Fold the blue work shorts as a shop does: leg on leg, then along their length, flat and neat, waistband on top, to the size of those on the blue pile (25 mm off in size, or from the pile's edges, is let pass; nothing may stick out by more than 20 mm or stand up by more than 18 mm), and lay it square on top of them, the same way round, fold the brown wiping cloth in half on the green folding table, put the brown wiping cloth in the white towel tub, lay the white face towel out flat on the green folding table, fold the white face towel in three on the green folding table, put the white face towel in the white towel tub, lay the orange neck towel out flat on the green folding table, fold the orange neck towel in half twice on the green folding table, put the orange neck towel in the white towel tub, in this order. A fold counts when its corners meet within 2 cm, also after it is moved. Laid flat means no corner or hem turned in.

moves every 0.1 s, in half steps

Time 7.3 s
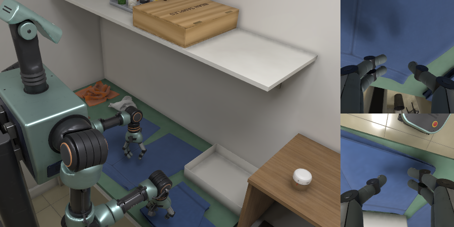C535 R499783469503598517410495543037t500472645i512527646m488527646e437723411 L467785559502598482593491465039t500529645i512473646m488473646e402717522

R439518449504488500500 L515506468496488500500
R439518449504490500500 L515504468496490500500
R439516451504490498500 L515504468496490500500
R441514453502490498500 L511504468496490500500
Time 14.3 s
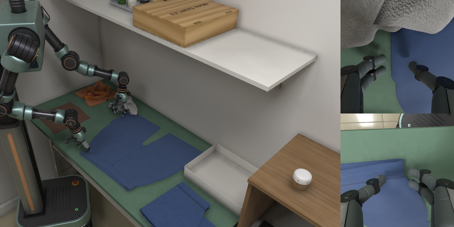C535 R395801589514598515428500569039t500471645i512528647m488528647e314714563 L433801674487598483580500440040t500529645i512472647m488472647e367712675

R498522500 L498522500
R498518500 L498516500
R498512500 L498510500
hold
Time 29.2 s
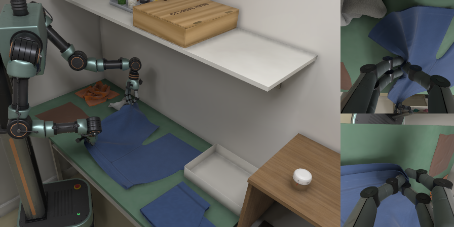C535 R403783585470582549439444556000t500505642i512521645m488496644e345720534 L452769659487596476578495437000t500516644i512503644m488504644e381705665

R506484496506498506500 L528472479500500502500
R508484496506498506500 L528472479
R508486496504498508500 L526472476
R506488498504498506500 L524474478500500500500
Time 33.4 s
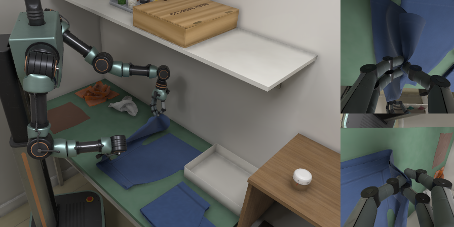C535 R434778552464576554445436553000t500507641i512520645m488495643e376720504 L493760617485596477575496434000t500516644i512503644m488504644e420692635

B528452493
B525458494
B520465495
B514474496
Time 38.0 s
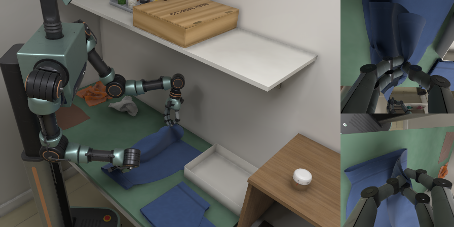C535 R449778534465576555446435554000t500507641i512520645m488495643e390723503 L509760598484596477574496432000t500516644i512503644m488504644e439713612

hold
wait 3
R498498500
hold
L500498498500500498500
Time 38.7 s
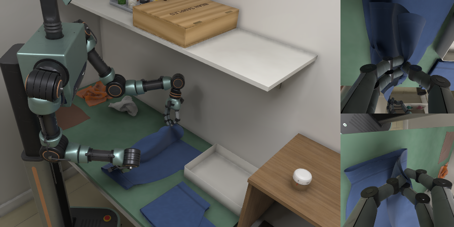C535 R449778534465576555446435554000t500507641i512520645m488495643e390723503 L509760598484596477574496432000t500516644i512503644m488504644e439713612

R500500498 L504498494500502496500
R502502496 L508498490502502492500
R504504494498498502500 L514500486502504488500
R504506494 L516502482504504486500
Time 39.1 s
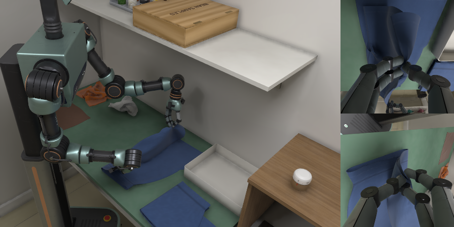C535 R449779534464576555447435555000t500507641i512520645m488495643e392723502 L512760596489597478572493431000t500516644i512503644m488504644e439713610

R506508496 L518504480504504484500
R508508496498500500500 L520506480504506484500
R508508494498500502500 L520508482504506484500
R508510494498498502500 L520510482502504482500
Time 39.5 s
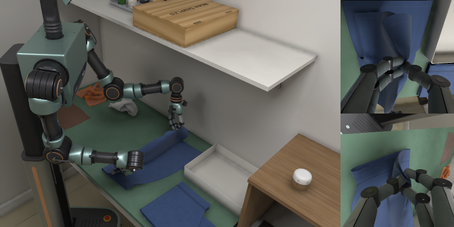C535 R452781532463576553447435555000t500507641i512520645m488495643e394723502 L517762592501598482568486428000t500516644i512503644m488504644e438714605

R508510494 L520512482502504482500
R506510496498500500500 L518514484504506484500
R508512496498500502500 L518514482504506484500
R508512494498498502500 L518514482504504482500
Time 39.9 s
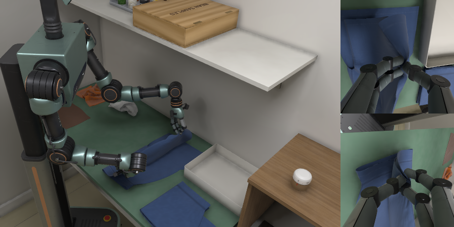C535 R454784532461576552447435555000t500507641i512520645m488495643e398724501 L522766588513598484562480425000t500516644i512503644m488504644e436714602

R510512494 L518514484502504484500
R508512496498500500500 L516518484502504486500
R510514496498498500500 L518522486502502488500
R510514496498498500500 L518524486500502488500
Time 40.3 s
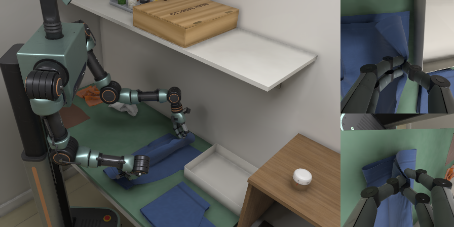C535 R456787530460577551447436555000t500507641i512520645m488495643e401724500 L527771585522597485558475423000t500516644i512503644m488504644e434715599

R512516496 L520526486500502488500
R512516496496500500500 L518530486502502490500
R510516496496498500500 L518530486502504490500
R510516498 L516532488500504488500
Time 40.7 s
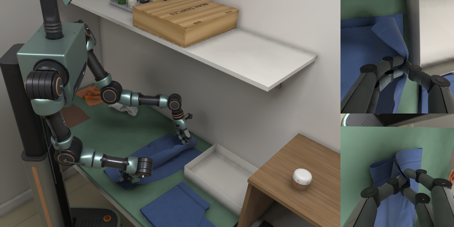C535 R459791530460577549447437556000t500507641i512520645m488495643e406723499 L531778582528595485554472421000t500516644i512503644m488504644e435714597

R508518498 L514532490500502488500
R508518498498498500500 L512532490502500490500
R508518500496498500500 L512532490504500490500
R506520500 L510534490504500492500
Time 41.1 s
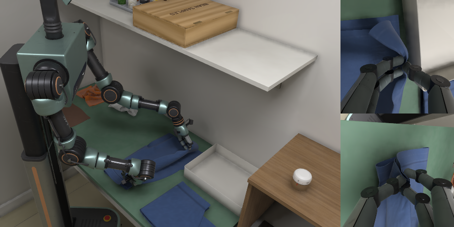C535 R461796529459578547446438557000t500507641i512520645m488495643e410723499 L535785579535593487551469420000t500516644i512503644m488504644e437713597

R506522500498498500500 L508534492504500492500
R504522500498498500500 L508532494504500492500
R504518502496498500500 L506528494504500494500
R502514500 L504522496502500494500
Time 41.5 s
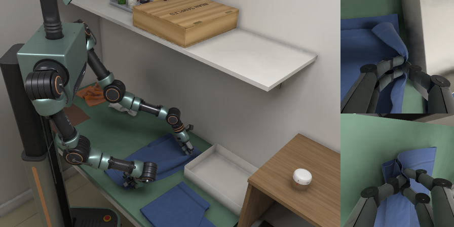C535 R463800529458579545446438557000t500507641i512520645m488495643e414722500 L537792578539591489550469419000t500516644i512503644m488504644e440711596

R502510500 L500516498502500496500
R502506500 L500508500
hold
hold
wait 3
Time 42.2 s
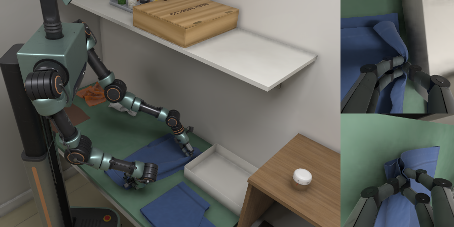C535 R463802529458579545446439557000t500507641i512520645m488495643e415722499 L537794578540591490550469419000t500516644i512503644m488504644e441710596

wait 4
Rt500516488i500484495m500487492 Lt500477488i500514491m500515490
Rt500498498i500492498m500503499 Lt500488495i500499498m500499497
Rt500481503i500501501m500516502 Lt500501500i500482502m500481501
Rt500475504i500505502m500523503 Lt500506502i500476503m500477502
Rt500472505i500507502m500522504 Lt500509503i500477503m500476503
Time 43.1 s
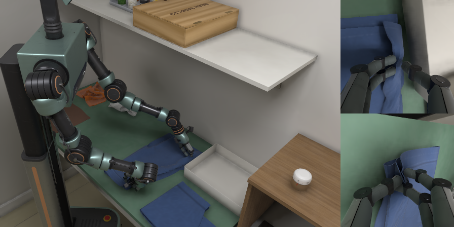C535 R463802529458579545446439557000t500496641i512521646m488500642e415722499 L537794578540591490550469419015t500518644i512486646m488487645e441710596

Rt500473506i500505501m500522505 Li500487501m500486501
Rt500485502i500502500m500517503 Lt500503501i500496501m500495501
Rt500492501m500513502
Rt500492501i500499500m500511501 Li500501500m500501500
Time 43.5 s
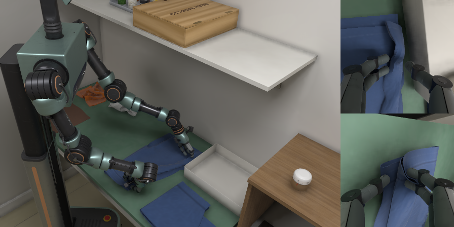C535 R463802529458579545446438557028t500478644i512525647m488522646e415722500 L537794578540591490550469419028t500523646i512478647m488478647e441710596

Rt500492502m500508501
Rt500492502 Lt500499500
Rt500492502
Rt500491502
Ri500498499m500501500
hold
Rt500490503m500500501
R502500496t500494502m500501500 L498496498
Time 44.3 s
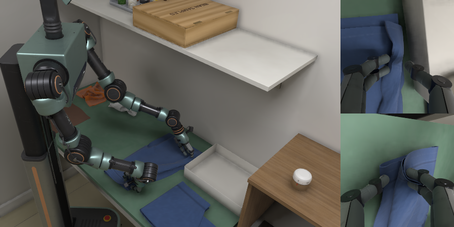C535 R463801530458579545446438557031t500477645i512524646m488526647e415722500 L537794578540591490550469419026t500522646i512479647m488479646e441710596

R506500492t500502500i500496499m500496499 L498494498
R512500486t500508498i500493499m500492498 L498492496
R516498480 L498486496
R520494478t500504499m500496499 L498482496
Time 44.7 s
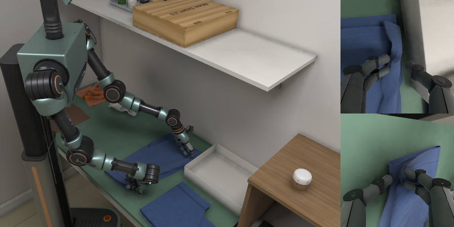C535 R466801526458579545446439557018t500484643i512518645m488519645e418721498 L537792577540591490550469419026t500522646i512479647m488479646e440711595

R520490478t500492502i500505501m500504501 L496478496
R518486478i500507502m500506502 L496476496498500500500
R516482478496500496500i500508501m500506502 L496474498494502500500
R514480480494500494500m500504502 L494472498492502500500
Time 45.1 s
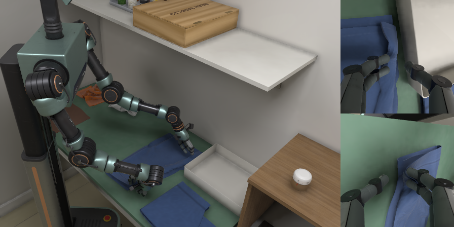C535 R470799522459580544445440558032t500475645i512526647m488524647e421721495 L537788576540591487549467419026t500522646i512479647m488479646e438712595

R512476482494500494500m500503500 L494468500490502500500
R510472484492500494500 L492468500490502500500
R510468486492500494500i500499500m500500499 L494468502490502498500
R508464488494500494500 L494468500490502498500
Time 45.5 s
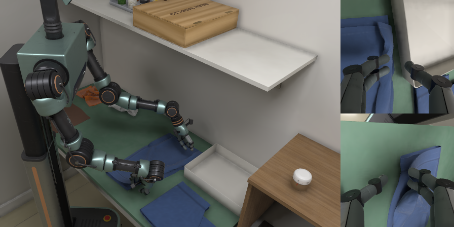C535 R473792518463584539442446562034t500475645i512527647m488526647e418721494 L536781576541589480548461422026t500522646i512479647m488479646e434714596

R506466490494500496500i500498500m500499500 L492468500490502500500
R504472492496500496500i500498500m500498500 L494472502492502500500
R502476496i500498500 L496480502494502500500
R500486498498500498500 L496488502
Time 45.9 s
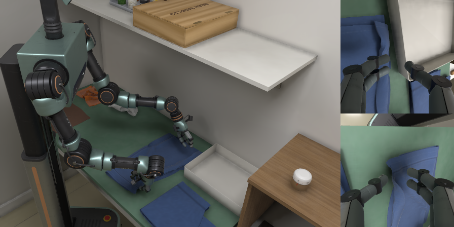C535 R475787516466586537441449563032t500475645i512525647m488524647e416722494 L535776576540588475547456423026t500522646i512479647m488479646e432715597

hold
R498498500 L498496500
hold
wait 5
R504494496t500496500i500504500m500504500 L496496502500506500500t500508500i500492500m500492500
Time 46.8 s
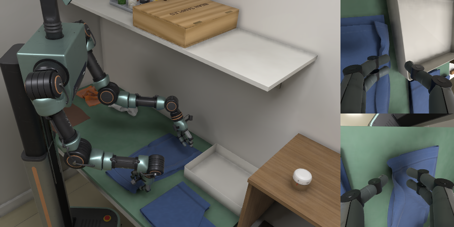C535 R475787516466587537441450563032t500475645i512524647m488524647e416722495 L535776576540588475547456423026t500522646i512479647m488479646e432715597

R508492492498502498500 L496494504502510498500t500511500i500489500m500489500
R514488486496506498500i500503500 L496490508506516496500i500491500
R518486482494508498500 L494488510508522496500m500495500
R524482480494508498500 L494484510508528496500
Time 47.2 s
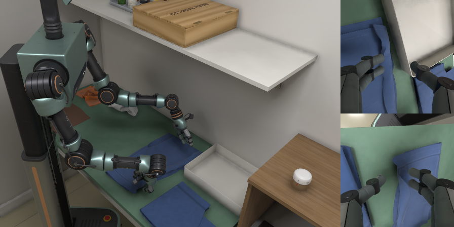C535 R479784513469588535443453567039t500471645i512528647m488528647e418722493 L534774577538588473534459415047t500533646i512469647m488469647e432716599

R526482478492510498500 L496482510510532496500
R526482476492512496500 L494482512510532496500
R526482478494510496500 L494484512510532496500
R526480478494510496500 L494482512510532494500
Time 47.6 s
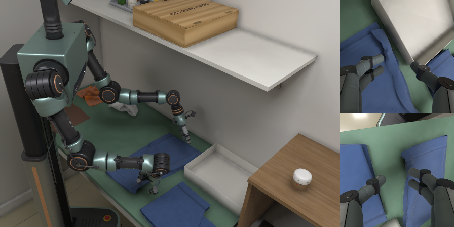C535 R485781508473591533447458574040t500471645i512528647m488528647e421721490 L533770580534589471510465407047t500533646i512469647m488469647e433716601

R526480476492510496500 L494482512510532494500
R528480477492510496500 L492482512510532496500
R528480479492510496500 L494482512510532496500
R526482478494510498500 L494482512510532494500
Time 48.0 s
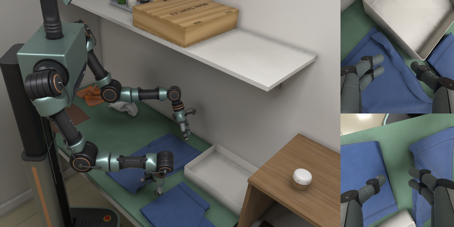C535 R492777503478593529452464580040t500471645i512528647m488528647e424720487 L532767582530590470486473405047t500533646i512469647m488469647e434715603

R526480476494510498500 L494482510510530494500
R526480476492512496500 L494482510510530496500
R528480477492512496500 L494482512510532496500
R526482478494510496500 L492484512510532496500
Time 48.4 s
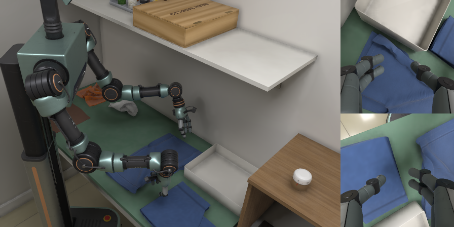C535 R498773497483595526459469586040t500471645i512528647m488528647e428718485 L531763585526592470463481409047t500533646i512469647m488469647e436715605

R526482478492510496500 L494484512510532496500
R526480478492510496500 L494482512510532494500
R526480476494510498500 L494482512510532494500
R526480476494510498500 L494482510510532496500
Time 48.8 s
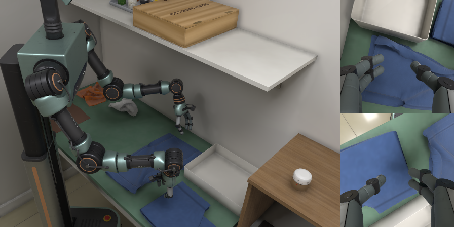C535 R505769492487597523465474590040t500471645i512528647m488528647e432716483 L530760587522593471441489420047t500533646i512469647m488469647e437714606

R526480478492510496500 L494482510510532496500
R526480478492510496500 L494484510512532496500
R526480478492510496500 L492484512512530494500
R528480477492510496500 L494482512510532494500
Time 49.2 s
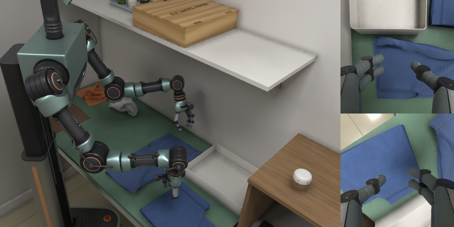C535 R511765487491598518471480594040t500471645i512528647m488528647e436714481 L529757589519595474423498436047t500533646i512469647m488469647e438713606

R528480477494510496500 L492482512510532496500
R526482478494512496500 L494482510510532496500
R526482478492512496500 L494482510510532496500
R526480476492510496500 L494482512510532496500
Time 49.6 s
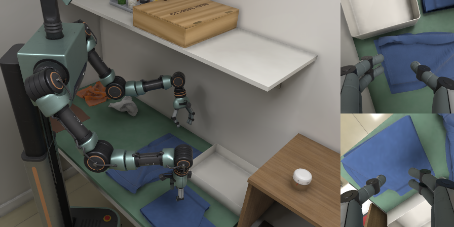C535 R518762482495599513479486597040t500471645i512528647m488528647e440711479 L528753592516596477410505457047t500533646i512469647m488469647e440713607

R526480478492510498500 L492484512510530494500
R526480478492510496500 L492482512510532494500
R526480478494510496500 L492482510510532496500
R524482480494510496500 L494484510510528496500
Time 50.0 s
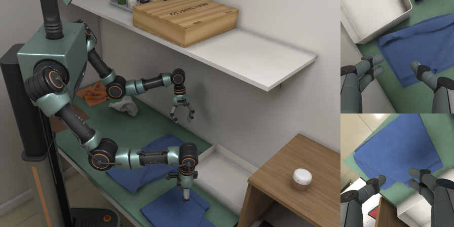C535 R524758477498600509486491599040t500471645i512528647m488528647e445707478 L527750594514597480403510479047t500533646i512469647m488469647e440712607

R520484482494508498500 L494486508508526496500
R516486486494506498500 L496488506506520498500
R510490492496504498500 L496492506504512498500
R504494496 L496496504502506498500
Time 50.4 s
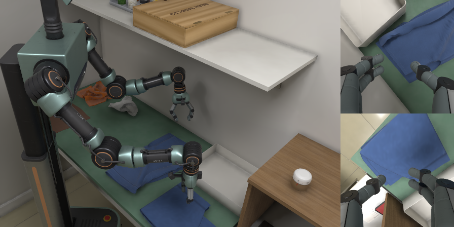C535 R528756474499600505490495599040t500471645i512528647m488528647e448705478 L526748595514597482401513493047t500533646i512469647m488469647e441712607

hold
R496498500
L498498500
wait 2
B498499502
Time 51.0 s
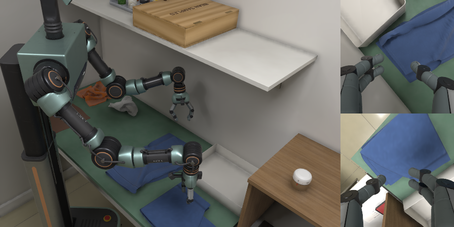C535 R528756474500600505490495599040t500471645i512528647m488528647e448705478 L526748595514597483401513493047t500533646i512469647m488469647e441712607

B492496509
B483492518
B474488528
B466484536
